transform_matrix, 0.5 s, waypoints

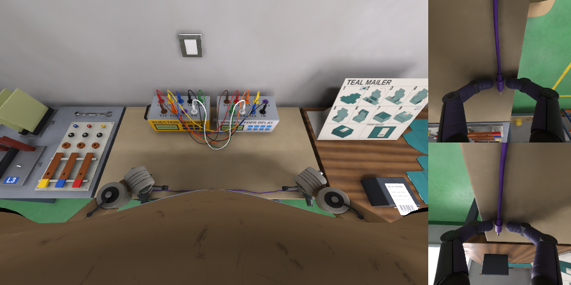R 171 -410 0, -1 -45 -89, 100 -1 0, 20, tips 0 -19 130, 0 18 130. L 173 298 0, 0 29 -96, -100 1 0, 20, tips 0 18 130, 0 -18 131. Base. Head 0 63. Camera 74 -1 671, 45 0 -89, 0 -100 0
right matrix: 0.004 1.000 -0.006 0.171 0.892 -0.006 -0.451 -0.410 -0.451 -0.004 -0.892 0.000; gripper: 0.020; thumb: 0.000 -0.019 0.130; index: 0.000 0.018 0.130
left matrix: -0.006 -1.000 0.005 0.173 -0.957 0.007 0.289 0.298 -0.289 -0.003 -0.957 0.000; gripper: 0.020; thumb: 0.000 0.018 0.130; index: 0.000 -0.018 0.131
base: 0.000 0.000 0.000
head: 0.000 1.099

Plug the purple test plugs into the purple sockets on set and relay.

right matrix: 0.004 1.000 -0.006 0.171 0.893 -0.006 -0.451 -0.410 -0.451 -0.004 -0.893 -0.001; gripper: 0.009; thumb: 0.000 -0.013 0.130; index: 0.000 0.010 0.130
left matrix: -0.006 -1.000 0.003 0.172 -0.958 0.007 0.288 0.298 -0.288 -0.001 -0.958 -0.001; gripper: 0.007; thumb: 0.000 0.012 0.130; index: 0.000 -0.010 0.130
head: -0.003 1.097
